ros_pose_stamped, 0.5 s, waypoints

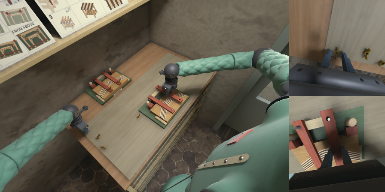R 595 -287 99, 0 -1 -100, 16 -99 1, 27. L 787 282 42, 0 0 -100, -98 -18 0, 32. Base. Camera 199 224 914, 48 -36 -80, -66 -75 -5
right_pose: {position: {x: 0.5949, y: -0.2873, z: 0.0987}, orientation: {x: 0.997, y: 0.078, z: 0.001, w: 0.005}}
right_gripper: {position: 0.0268}
left_pose: {position: {x: 0.7868, y: 0.2817, z: 0.0422}, orientation: {x: -0.768, y: 0.640, z: 0.001, w: 0.001}}
left_gripper: {position: 0.0318}
base: {forward: 0.0000, left: 0.0000, turn_left: 0.000}

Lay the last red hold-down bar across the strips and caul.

right_pose: {position: {x: 0.5945, y: -0.2869, z: 0.0758}, orientation: {x: 0.997, y: 0.078, z: 0.001, w: 0.005}}
right_gripper: {position: 0.0173}
left_pose: {position: {x: 0.7874, y: 0.2818, z: 0.0272}, orientation: {x: -0.769, y: 0.640, z: 0.000, w: 0.002}}
